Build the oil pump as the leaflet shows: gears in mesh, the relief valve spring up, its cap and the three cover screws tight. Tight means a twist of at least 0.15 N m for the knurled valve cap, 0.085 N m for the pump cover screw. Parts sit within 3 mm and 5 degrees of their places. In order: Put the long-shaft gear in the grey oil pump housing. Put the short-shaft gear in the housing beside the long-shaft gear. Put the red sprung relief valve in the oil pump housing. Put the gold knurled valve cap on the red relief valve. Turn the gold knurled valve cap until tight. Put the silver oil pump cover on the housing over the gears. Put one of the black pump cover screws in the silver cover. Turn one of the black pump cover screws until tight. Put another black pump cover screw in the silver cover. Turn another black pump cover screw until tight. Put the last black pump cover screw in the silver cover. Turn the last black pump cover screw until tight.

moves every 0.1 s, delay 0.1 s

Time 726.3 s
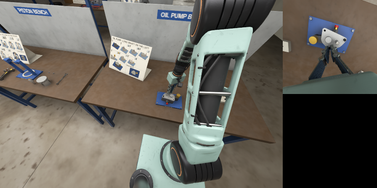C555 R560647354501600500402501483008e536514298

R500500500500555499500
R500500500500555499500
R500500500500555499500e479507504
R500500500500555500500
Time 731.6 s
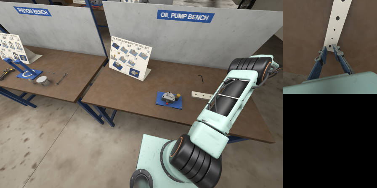C555 R674652343501600500473501596026e597557309

R499507500500500500492e499505504
R499513500
R499514501
R500510501
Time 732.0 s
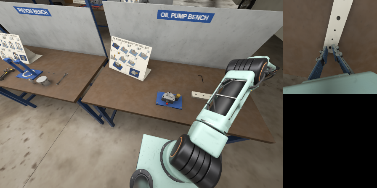C555 R673656343501600499473501596018e596559310

R500506500
hold
R500501500500500500491
R500501500500500500491
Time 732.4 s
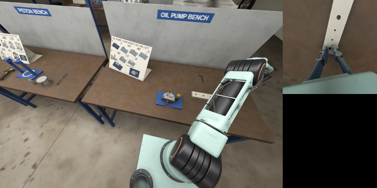C555 R673658343501600500473500596018e597560310

R500501500500500500491
R500500500500500500488
hold
R500500500
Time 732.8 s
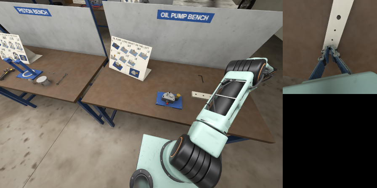C555 R673658343501600500473500596008e597560310

hold
hold
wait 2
R500489500
R498477500500497500500
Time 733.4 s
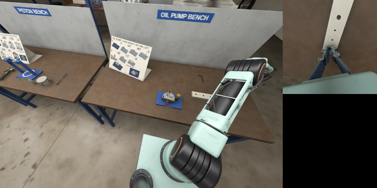C555 R673658343501600500473500596008e597560310

R491463499500486500500
R483456499499473500500
R471459499499461500500
R462469497499453501500
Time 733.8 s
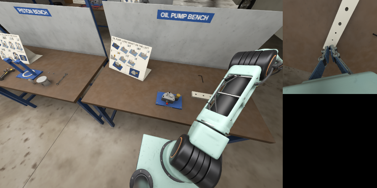C555 R670644343501600500453500588008e592549308

R455478497499449501500
R453485497499449500500e470463487
R450490497499449500500
R449494497498449501500
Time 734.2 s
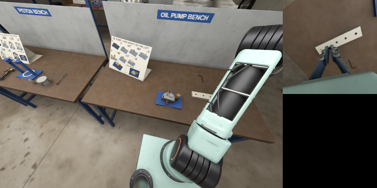C555 R651633342502600500406501533008e579530303

R450497496498449501500
R450499496499449501500
R449501497500449501500
R449502497499449501500
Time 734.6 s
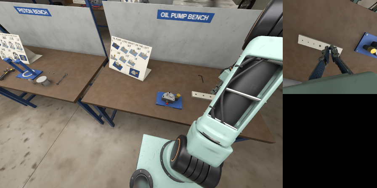C555 R629632341501600500410501457008e569517294

R449503496499449501500
R450503496499450501500
R450503496500450501500
R450503497500449501500e485490486
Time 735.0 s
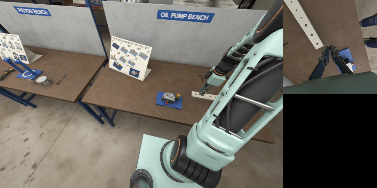C555 R606633340501600499466500406008e562510285

R449503496499449501500
R449503496499449500500
R450504496500450501500
R450505496500452501500
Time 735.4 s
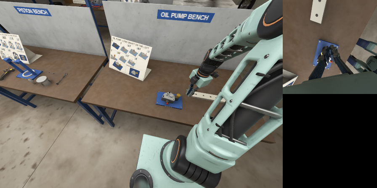C555 R584634339502600499542499409008e556506279

R455510497500464501500
R462513497499477501500
R478513498499489501500
R492510500
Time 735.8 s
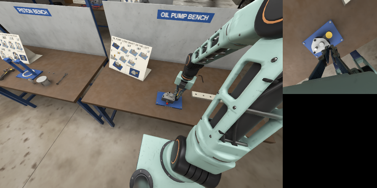C555 R565638338501600499584499446008e552505278

R499506500
hold
hold
hold
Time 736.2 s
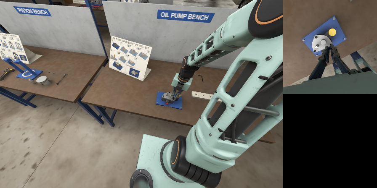C555 R562641338500600499586499448008e553506280

hold
R504505501500494500500
R508510502500488500500
R506513502501491500500
R502512500
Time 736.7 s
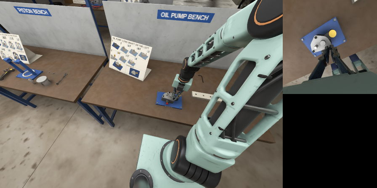C555 R564643338501600499590499456008e555507282

hold
R500502500
hold
hold
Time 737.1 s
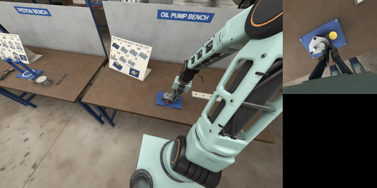C555 R565646338501600500591500458008e556508284

R500501500500511500500
R500501500500524500500
R500501500500538500500
R500501500500550500500
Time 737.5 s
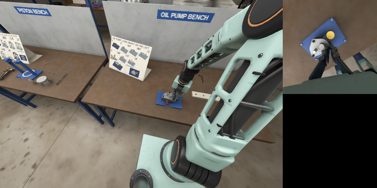C555 R565646338501600500578500437008e555508284

R500501500500556500500
R500501500500558500500e483500505
R500501500500558500500
R500501500500558499500
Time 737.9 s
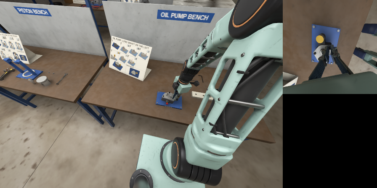C555 R565646338500600500506500400008e549508286

R500501500500558500500
R500501501500558500500
R500501501500557500500
R500501501500558500500
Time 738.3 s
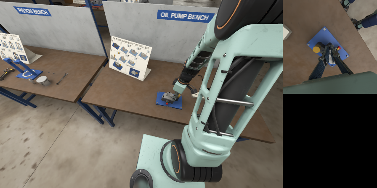C555 R565646338501600500428500431008e543508287

R500501501500557500500
R500501501500558499500
R500501501500558499500e481504506
R501501501501557500500
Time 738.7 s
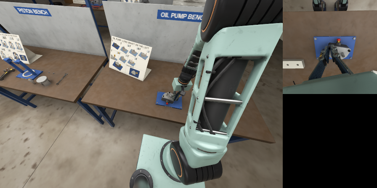C555 R564646338501600499400501510008e538509289

R501501501501557500500
R501501501500557499500
R501501501500557499500e478507506
R501501501501558499500
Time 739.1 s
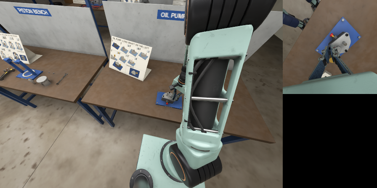C555 R564646338500600499442501581008e531510291

R501501501501558499500
R501500501500558499500
R501501501500558500500
R501501500501557499500e476512508
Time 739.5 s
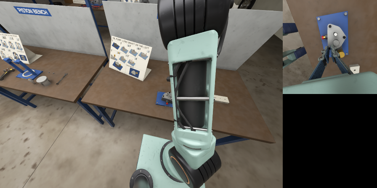C555 R564646338500600499524501597008e522514293

R501501500501557499500
R501500500500558499500
R501500500500558499500
R501500500500555499500e475519508
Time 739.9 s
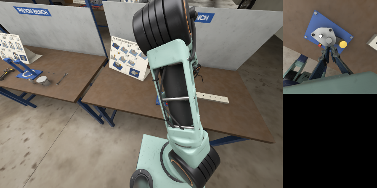C555 R564647338500600500590500544008e512519296

R501500500500543499500
R501500500500529499500
R501500500500516500500
hold
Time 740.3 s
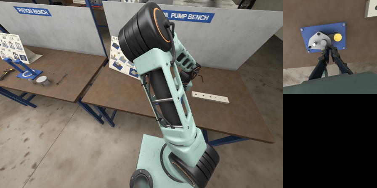C555 R564646338501600500599499488008e504525299

hold
R501500500500499499514
R501500500500499499506
R500501500500500500500
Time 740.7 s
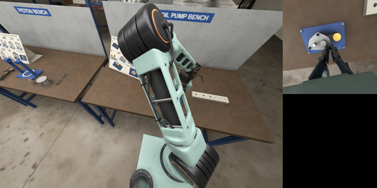C555 R565646338501600500599499486013e504525299

hold
R499500500500498500500
R499496500500491500500
R500493499500481500500
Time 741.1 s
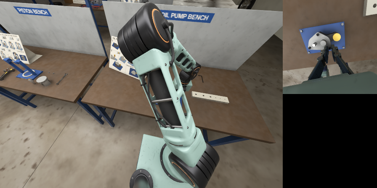C555 R564646338501600500599499489014e504525299

R500493499499464500500
R500496499499449500500
R501498500499443500500e522484492
R501499500499442500500
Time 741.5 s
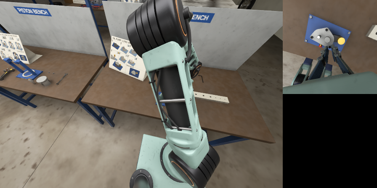C555 R564644338501600500588499547014e510519295

R500500500500442501500
R500500500500442501500
R500500500500442500500e520491493
R499500501500442500500
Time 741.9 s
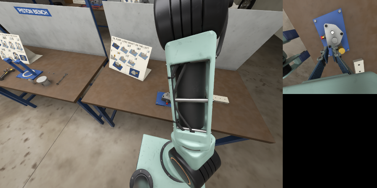C555 R565644338501600500519500598014e520513292

R499500500499442500500
R501499500499441500500
R500499500499442500500
R500500500500443500500
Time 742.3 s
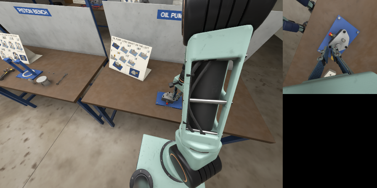C555 R565643338501600499436501577014e529510289

R500500500500442501500
R500500499499441501500e513497498
R500500500499442500500
R499500500500443500500
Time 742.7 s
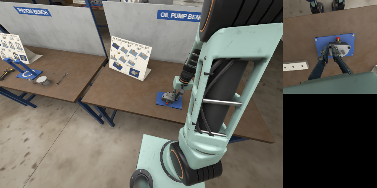C555 R565644338501600499400501499014e536508287

R500500500500442500500
R501500500500442500500
R500500500499442500500
R500500500499442500500
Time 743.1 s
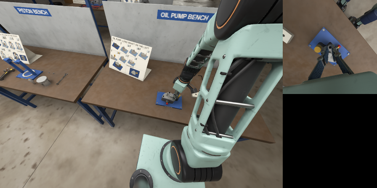C555 R565644338501600500438501422014e542507285

R500500500500443501500
R500501500500444501500e509500498
R500505500500456500500
R499509501500471500500
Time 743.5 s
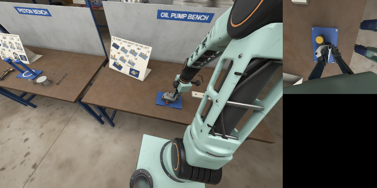C555 R565644338501600500516500401014e547507284

R500508501500484500500
R500503501500492500486
hold
R500500500
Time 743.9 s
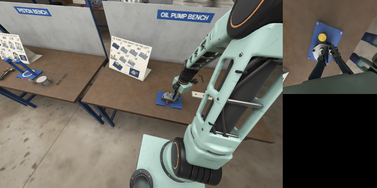C555 R565646338501600500538499407009e549508286

hold
hold
hold
R500501500500502500500
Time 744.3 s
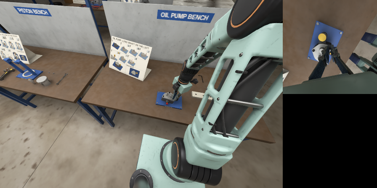C555 R565646338501600500538499407008e549508286

R500501500500511500500
R500501500500523500500
R500501500500538500500
R500501500500551500500
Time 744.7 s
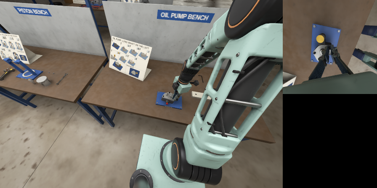C555 R565646338501600500513499401008e548508286

R500501501500557500500
R500501501500558499500
R500501501501558499500
R500501501501558499500e483502504
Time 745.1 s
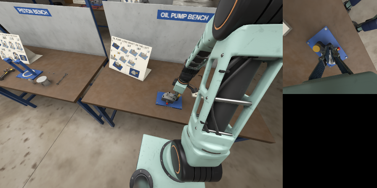C555 R565646338501600499434500425008e543508288

R500501501501558500500
R500501501500558500500
R500501501500558500500
R500501501501558499500e481505505
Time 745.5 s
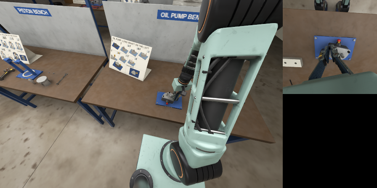C555 R564646338500600499400500503008e536509290

R501500501501558499500
R501500501500558499500
R501501501500558500500
R501501501501558499500e479508506
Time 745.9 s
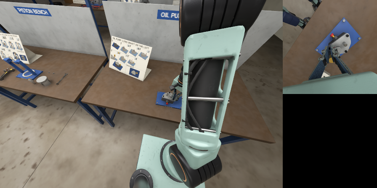C555 R564646338500600499438501579008e529511291

R501501501501558499500
R501501501500558499500
R501501501500557499500e475512508
R501500500501558499500
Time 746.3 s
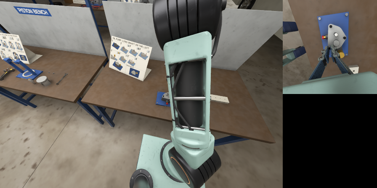C555 R564646338500600499522501598008e520514294

R501500500501558499500
R501500500500559499500e474518508
R501500500500558499500
R501500500500555499500
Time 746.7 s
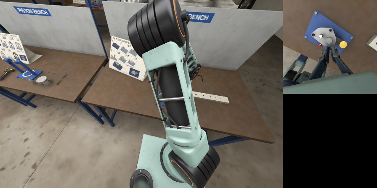C555 R564646338500600500589500545008e510520297

R501500500500544500500
R501500500500531500500e485513505
R500500500500516499500
R500500500500505499500
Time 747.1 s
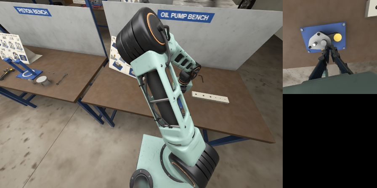C555 R564646338500600500600500491008e502527300

hold
hold
R500500500500499500514
R500500500500499500506
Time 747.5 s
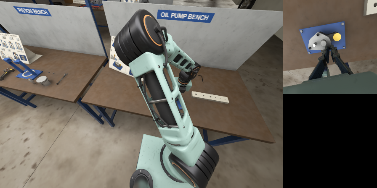C555 R564646338501600500599499486008e501528300

R500501500500500500500
R500501500
R500497499500495500500
R500492499500487500500
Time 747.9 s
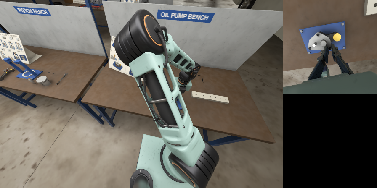C555 R564646338501600500599499487014e501528300

R500491499500473500500
R501494499499456500500
R501498499499446500500
R500499500499443500500
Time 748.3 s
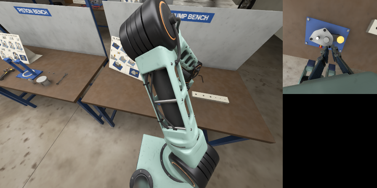C555 R565643338501600500593499538014e506522297

R500499500499442500500
R500500501500441501500e523486493
R500500500500441501500
R500500500500441500500
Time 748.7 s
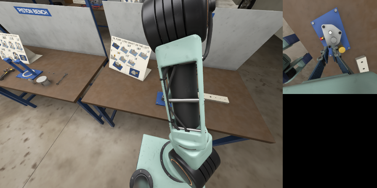C555 R565643338500600500530500596014e516515293

R500500500500443500500
R500500500499443500500
R500500500499443500500
R499500500499443500500e516495496
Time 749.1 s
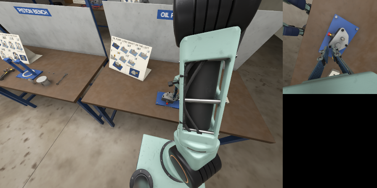C555 R565643338501600499445501584014e526511290

R500500500500442501500
R500500500500441501500
R501499499500441500500
R500500500500442500500e512497497
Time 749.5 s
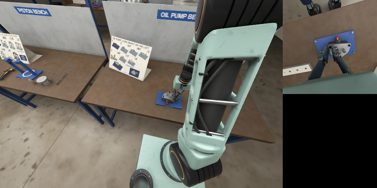C555 R565644338501600500400501510014e534508288

R500500500499443500500
R500500500499442500500
R500500500500442500500
R500500500500442500500
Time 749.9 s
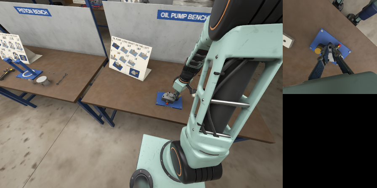C555 R565644338501600500429500430014e540507286

R500500500499442500500
R500500501499441500500
R500503501500450501500e509501500
R500508501500464501500
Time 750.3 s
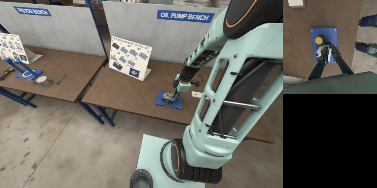C555 R565644338501600499508499400014e545507285

R499510500500478500500
R500506500500489500500
R500502500500495500486
hold
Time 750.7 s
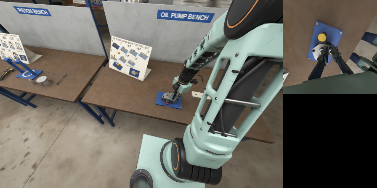C555 R565647338501600499537499407014e548508287

hold
hold
hold
hold
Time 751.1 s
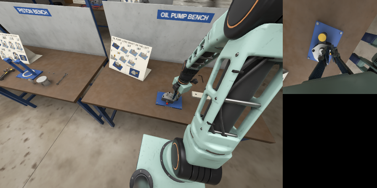C555 R565647338501600499538499407008e548508287

R500500500500506500500
R500500500500516500500
R500500500500531500500
R500500500501547500500
